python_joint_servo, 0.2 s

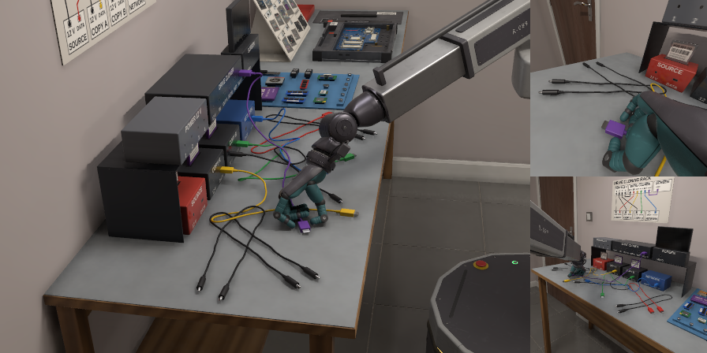R joints -51 70 195 25 -30 10, 476 644 -2, -30 38 -87, 83 56 -4, 15, tips 17 24 104, 18 71 104, 6 36 86, -8 32 78, -18 32 70. Torso joints 697. Base. Camera 2 1821 777, 38 -80 -46, -91 -41 -4
arm.servo_j([-0.884, 1.228, 0.195, 0.436, -0.526, 0.173])
arm.gripper.move(0.015)
arm.move_thumb(0.017, 0.024, 0.104)
arm.move_index(0.018, 0.071, 0.104)
arm.move_middle(0.006, 0.036, 0.086)
arm.move_ring(-0.008, 0.032, 0.078)
arm.move_little(-0.018, 0.032, 0.070)
torso.move(0.697)
base.move(0.000, 0.000, 0.000)

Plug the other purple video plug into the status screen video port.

arm.servo_j([-0.884, 1.226, 0.195, 0.436, -0.530, 0.174])
arm.gripper.move(0.012)
arm.move_thumb(0.017, 0.027, 0.104)
arm.move_index(0.017, 0.069, 0.105)
arm.move_ring(-0.009, 0.031, 0.077)
arm.move_little(-0.018, 0.033, 0.070)
